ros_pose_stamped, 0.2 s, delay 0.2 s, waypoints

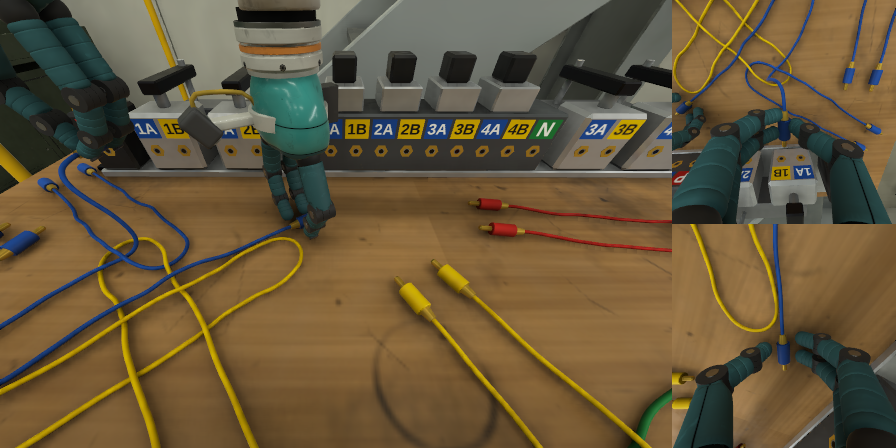R 405 40 17, -1 0 -100, 85 53 -1, 25, tips 0 -22 146, 12 20 147, -12 20 147. L 407 230 110, -1 0 -100, 12 99 0, 6, tips 0 13 144, 12 -9 146, -12 -11 146. Base. Head 0 43. Camera 191 0 203, 73 0 -68, 0 -100 0
right_pose: {position: {x: 0.4053, y: 0.0400, z: 0.0169}, orientation: {x: -0.484, y: -0.875, z: 0.003, w: 0.004}}
right_gripper: {position: 0.0251}
right_thumb: {thumb_x: 0.0000, thumb_y: -0.0220, thumb_z: 0.1455}
right_index: {index_x: 0.0115, index_y: 0.0203, index_z: 0.1466}
right_middle: {middle_x: -0.0115, middle_y: 0.0202, middle_z: 0.1465}
left_pose: {position: {x: 0.4067, y: 0.2303, z: 0.1103}, orientation: {x: -0.060, y: -0.998, z: 0.000, w: 0.006}}
left_gripper: {position: 0.0063}
left_thumb: {thumb_x: 0.0000, thumb_y: 0.0130, thumb_z: 0.1445}
left_index: {index_x: 0.0115, index_y: -0.0093, index_z: 0.1458}
left_middle: {middle_x: -0.0115, middle_y: -0.0114, middle_z: 0.1460}
base: {forward: 0.0000, left: 0.0000, turn_left: 0.000}
head: {pan: 0.001, tilt: 0.751}

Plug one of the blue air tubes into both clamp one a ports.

right_pose: {position: {x: 0.4054, y: 0.0399, z: 0.0130}, orientation: {x: -0.485, y: -0.874, z: 0.003, w: 0.004}}
right_gripper: {position: 0.0144}
right_thumb: {thumb_x: 0.0000, thumb_y: -0.0159, thumb_z: 0.1456}
right_index: {index_x: 0.0115, index_y: 0.0154, index_z: 0.1466}
right_middle: {middle_x: -0.0115, middle_y: 0.0153, middle_z: 0.1465}
left_pose: {position: {x: 0.4071, y: 0.2300, z: 0.1100}, orientation: {x: -0.060, y: -0.998, z: 0.000, w: 0.006}}
left_gripper: {position: 0.0000}
left_thumb: {thumb_x: 0.0000, thumb_y: -0.0141, thumb_z: 0.1291}
left_index: {index_x: 0.0115, index_y: 0.0109, index_z: 0.1353}
left_middle: {middle_x: -0.0115, middle_y: 0.0100, middle_z: 0.1353}
base: {forward: 0.0006, left: 0.0005, turn_left: 0.001}
head: {pan: 0.002, tilt: 0.750}
